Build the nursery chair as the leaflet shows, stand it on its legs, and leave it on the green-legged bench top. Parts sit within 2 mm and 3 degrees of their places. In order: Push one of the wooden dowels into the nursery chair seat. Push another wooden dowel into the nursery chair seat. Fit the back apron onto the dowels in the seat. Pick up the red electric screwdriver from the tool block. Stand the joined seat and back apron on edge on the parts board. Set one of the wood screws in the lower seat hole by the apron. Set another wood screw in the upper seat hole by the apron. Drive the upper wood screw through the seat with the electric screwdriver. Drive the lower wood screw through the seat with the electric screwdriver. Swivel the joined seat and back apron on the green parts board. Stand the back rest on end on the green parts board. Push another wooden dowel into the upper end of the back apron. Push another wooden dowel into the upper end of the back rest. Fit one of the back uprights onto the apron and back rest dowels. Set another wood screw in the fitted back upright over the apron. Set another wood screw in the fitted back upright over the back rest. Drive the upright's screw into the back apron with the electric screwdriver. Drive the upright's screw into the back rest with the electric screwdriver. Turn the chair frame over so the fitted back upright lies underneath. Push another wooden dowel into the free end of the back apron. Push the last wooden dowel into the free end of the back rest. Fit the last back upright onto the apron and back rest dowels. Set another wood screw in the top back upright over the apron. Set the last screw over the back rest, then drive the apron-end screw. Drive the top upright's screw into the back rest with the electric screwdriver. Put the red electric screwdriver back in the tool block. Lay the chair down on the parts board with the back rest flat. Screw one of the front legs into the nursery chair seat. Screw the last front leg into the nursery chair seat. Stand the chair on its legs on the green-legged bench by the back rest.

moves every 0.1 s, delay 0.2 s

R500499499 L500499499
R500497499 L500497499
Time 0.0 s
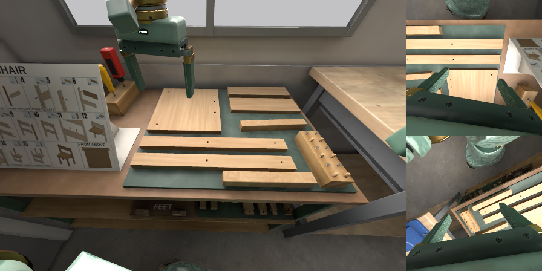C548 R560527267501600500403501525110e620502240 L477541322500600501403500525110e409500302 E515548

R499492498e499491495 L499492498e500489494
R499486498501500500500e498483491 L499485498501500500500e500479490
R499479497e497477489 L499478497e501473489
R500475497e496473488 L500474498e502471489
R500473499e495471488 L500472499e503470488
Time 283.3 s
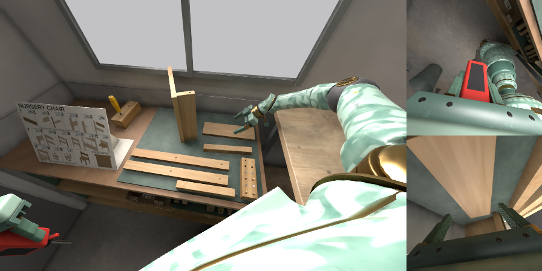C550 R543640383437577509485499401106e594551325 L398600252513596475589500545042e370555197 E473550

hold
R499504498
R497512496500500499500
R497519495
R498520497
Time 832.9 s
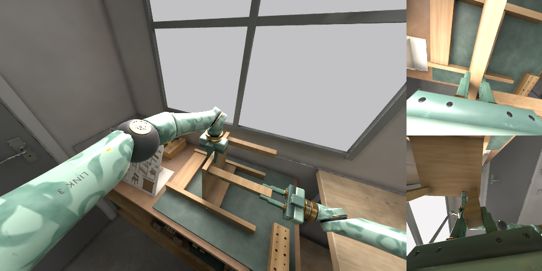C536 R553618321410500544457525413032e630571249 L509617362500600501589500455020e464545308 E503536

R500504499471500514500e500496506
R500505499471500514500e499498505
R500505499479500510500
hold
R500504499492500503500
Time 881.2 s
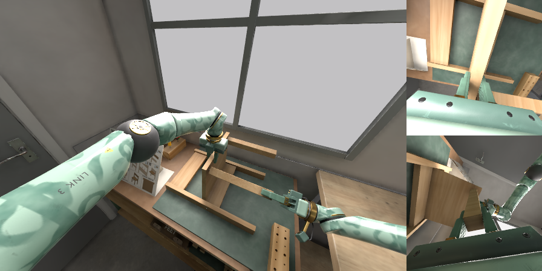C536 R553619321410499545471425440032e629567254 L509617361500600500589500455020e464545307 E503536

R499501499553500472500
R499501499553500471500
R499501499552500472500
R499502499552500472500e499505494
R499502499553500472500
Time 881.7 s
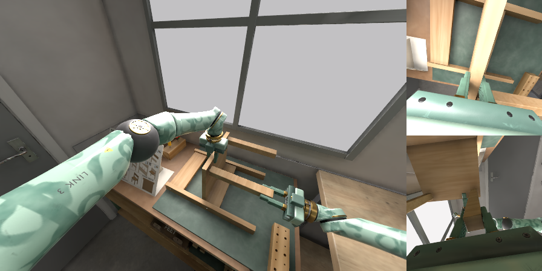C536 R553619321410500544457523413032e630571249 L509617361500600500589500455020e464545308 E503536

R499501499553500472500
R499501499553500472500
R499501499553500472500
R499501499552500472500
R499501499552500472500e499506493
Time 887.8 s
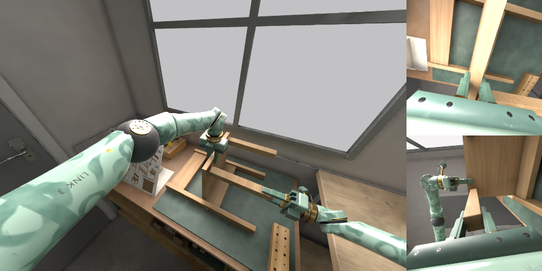C536 R553619321410500545511597524032e628578243 L509617362500600500589500455020e464545307 E503536

hold
R500499500502500499500
hold
hold
R500499499478500511500
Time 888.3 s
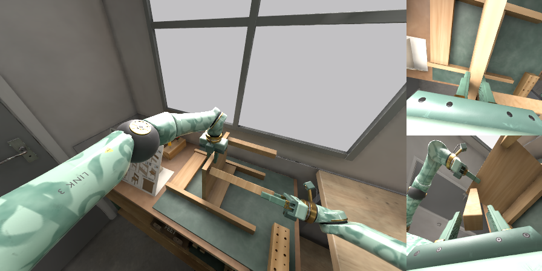C536 R552619321410500545532570564060e627580241 L509617361500600500589500455020e464545307 E503536

R500499500457500522500e504490509
R500499500448500527500
R500500500448500527500
R500500499448500527500
R500500499448500527500
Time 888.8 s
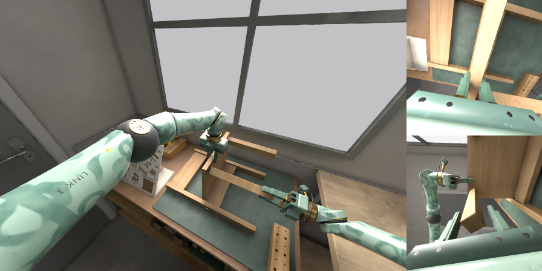C536 R552619321411500545506599513060e629577243 L509617361500600500589500455020e464545307 E503536

R500499500448499527500
R500499500448499527500
R500499500447500527500e502489510
R500500499447500527500
R500499500448499527500
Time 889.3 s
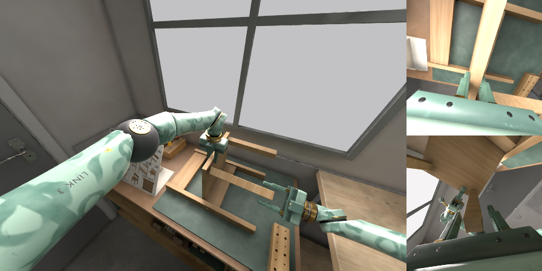C536 R552619321410500544465560429060e629574247 L509617361500600500589500455020e464545307 E503536

R500500500448499527500
R500499500448500527500
R500499499448500527500
R500499499447500527500
R500500500448499527500e499491510
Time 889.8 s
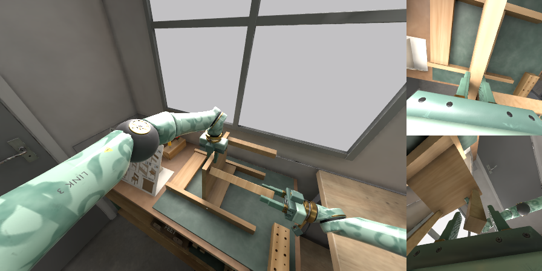C536 R553619321411500545459459418060e630569251 L509617361500600500589500455020e464545307 E503536

R499500500448499527500
R499499500448500528500
R500499500448500527500
R500499500448500527500
R500500500447500527500e498491511
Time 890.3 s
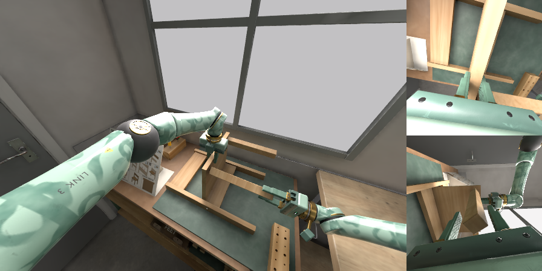C536 R552619321410500545497400493060e629566256 L509617361500600500589500455020e464545307 E503536

R500500499451500526460
R500499500469500517460
R499499499488500507460
R499500499498500501490
R499500499504500498490
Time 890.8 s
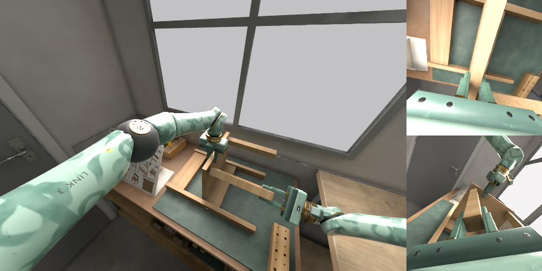C536 R553619321411500545531429563032e628562260 L509617361500600500589500455020e464545307 E503536

R500500500522500489490
R500500500541500479500
R499500499550500473500
R499500499552500472500
R499500499552500472500
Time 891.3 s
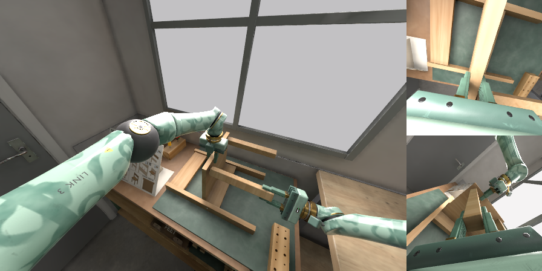C536 R553619321411500545515406530032e629564258 L509617361500600500589500455020e464545307 E503536

R499500499552500472500
R499501499552500472500e501505493
R499501499552500472500
R499501499552500472500
R499501499552500471500
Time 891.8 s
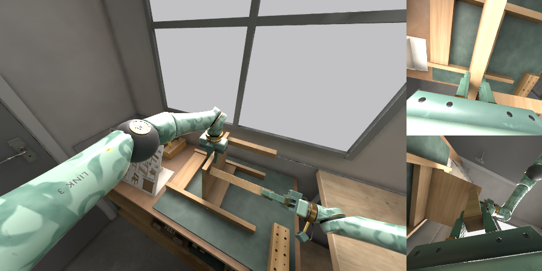C536 R553619321411499545471425440032e629567253 L509617361500600500589500455020e464545307 E503536

R499501499552500471500
R499501499552500471500
R499501499552500472500e500504495
R499501499552500472500
R499501499552500472500
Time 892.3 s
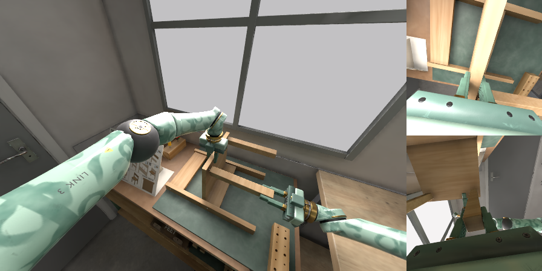C536 R553619321410499544457523413032e629571249 L509617362500600500589500455020e464545307 E503536

R499501499552500472500
R499501499552500472500
R499501499552500472500
R499501499552500472500
R499501499552500472500
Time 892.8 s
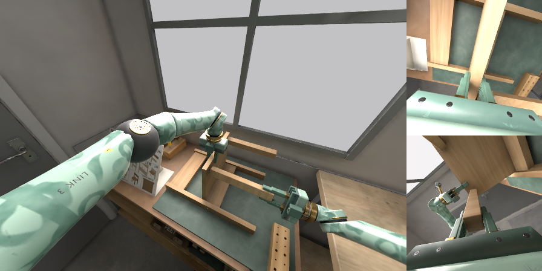C536 R553619321410499544488596476032e629575246 L509617361500600500589500455020e464545307 E503536

R499501499552500472500e498506494
R499501499549500474528
R499500500531500483500
R499500499512500493500
hold
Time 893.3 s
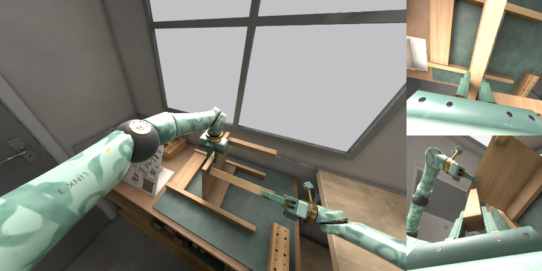C536 R553619321411500545530574561050e628579242 L509617361500600500589500455020e464545307 E503536

hold
hold
R500499500479500511500
R500499500458499522500
R500500500448499527500
R500500500447500527500
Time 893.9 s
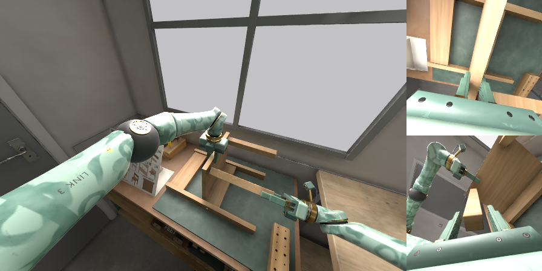C536 R552619321411500545528578556060e628579241 L509617361500600500589500455020e464545307 E503536

R500499500447500527500e503489509
R500499500447500527500
R500500500448500526500
R500500499448500527500
R500499499448500527500
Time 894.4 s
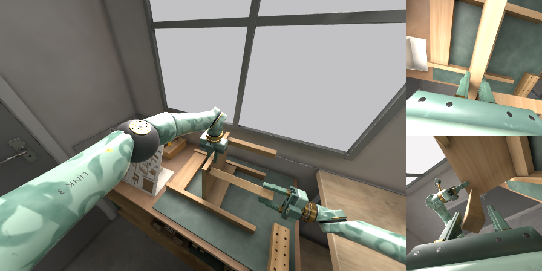C536 R552619321410500545483592466060e629575246 L509617361500600500589500455020e464545307 E503536

R500499500448499527500
R500499500448499527500
R500499500447500527500e501491510
R500499499448500527500
R500499500448500527500
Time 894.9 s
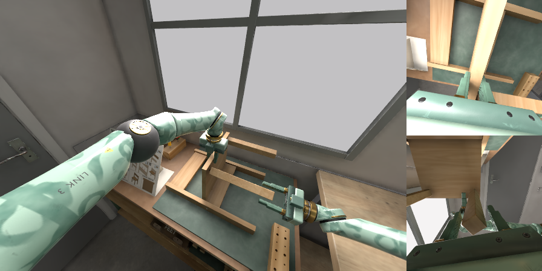C536 R553619321410500544456511411060e629571249 L509617361500600500589500455020e464545307 E503536

R500500500448500527500
R500500499448499527500
R499500499448499528500e498492510
R499499500447500528500
R500499500447500527500
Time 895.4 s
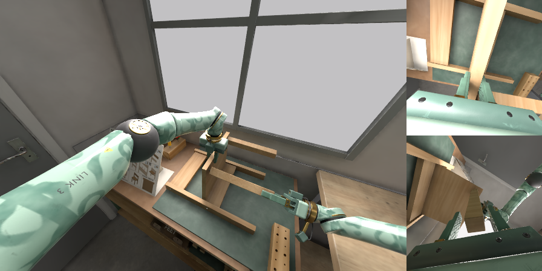C536 R553619321410500544474418448060e630567253 L509617361500600500589500455020e464545307 E503536

R500500500448500527500
R500499500448500527500
R500499500452499526460
R499499499469500517460e498494509
R499500499488500506460
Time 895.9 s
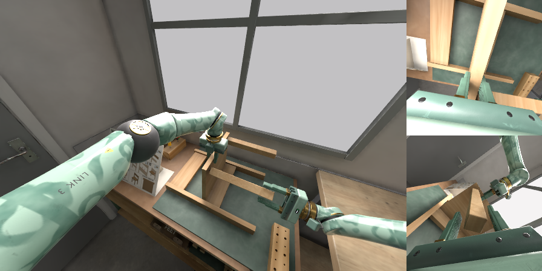C536 R553620321411500545520410540060e629564258 L509618361500600500589500455020e464545307 E503536

R499500500498500500490
R500500500504500498490
R499500500521500489490
R499500500541500479500
R499500499551500473500
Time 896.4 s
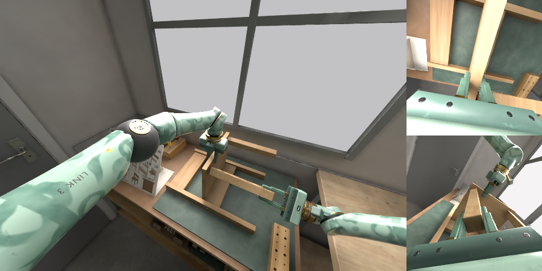C536 R553619321410500545531428562032e628562260 L509617361500600500589500455020e464545307 E503536

R499500499553500472500
R499500499552500472500
R499500499552500472500
R499500499552500472500
R499500499552500472500
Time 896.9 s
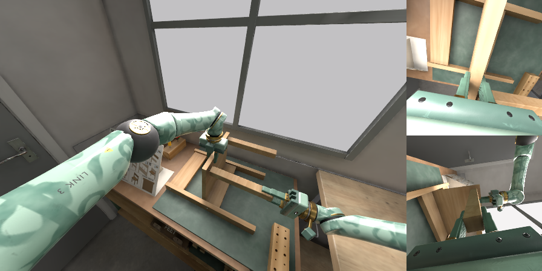C536 R553619321411500545492402483032e629566255 L509617361500600500589500455020e464545307 E503536

R499501499552500472500
R499501499552500472500e500504495
R499500499552500471500
R499500500552500471500
R499501499552500472500
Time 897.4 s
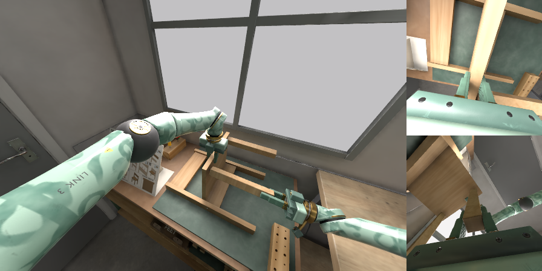C536 R553619321411499545458470415032e629570251 L509617361500600500589500455020e464545307 E503536

R499501499552500472500
R499501499552500472500
R499501499552500472500
R499500499552500472500
R499500499552500472500e499505495
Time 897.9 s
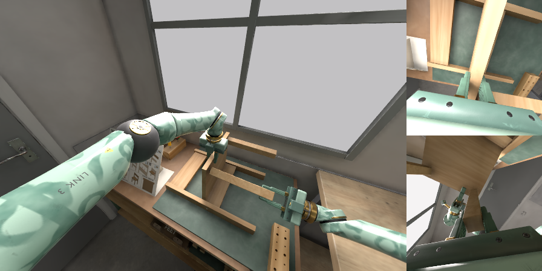C536 R553619321410499545468570436032e629574247 L509617362500600500589500455020e464545307 E503536

R499500499552500472500
R499500499552500472500
R499501499552500472500
R499501499548500474528
R499500499531500483500
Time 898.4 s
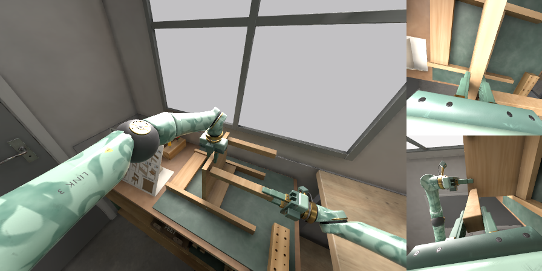C536 R553619321411500545512596524032e628578243 L509617361500600500589500455020e464545307 E503536

hold
R500499500
hold
hold
R500500500479500511500
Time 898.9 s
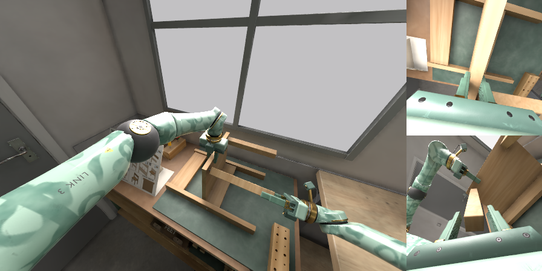C536 R552619321411500545532570564060e627580241 L509617361500600500589500455020e464545307 E503536

R500500500458500522500
R500499500448500527500e504488511
R500499499447499527500
R501499500448499527500
R501500500448500527500
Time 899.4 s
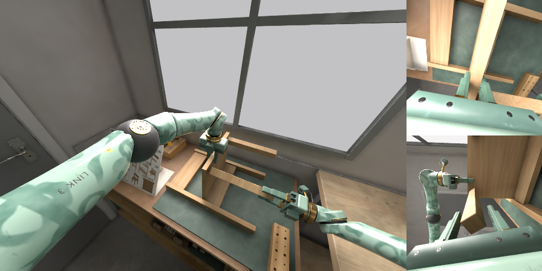C536 R552619321411500545506599513060e628577243 L509617361500600500589500455020e464545307 E503536

R500499500447500527500
R499499499447500527500
R499499499448500527500
R500500500448499527500
R500499500448499527500e501490510
